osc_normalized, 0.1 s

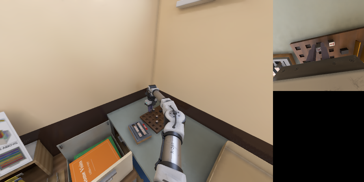R 920 142 852, 0 0 -100, 85 -53 0, 17. Base. Camera 255 32 1428, 82 30 -49, 35 -94 0

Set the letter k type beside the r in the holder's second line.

[-0.063, 0.026, 0.067, -0.001, 0.000, -0.007, 1.00, 0.000, 0.000, 0.000]
